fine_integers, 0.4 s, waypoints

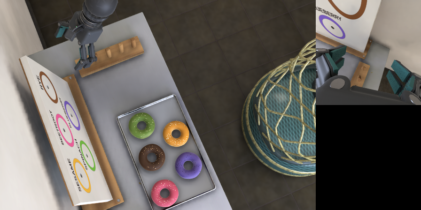R 933 -315 176, 55 13 -82, 22 -97 -1, 112. Camera 843 234 1428, -8 -24 -97, -95 32 0
93345,-31501,17592,-29138,-3257,-9035,11190

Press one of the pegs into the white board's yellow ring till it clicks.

93147,-31714,15107,-29087,-3253,-9201,7363
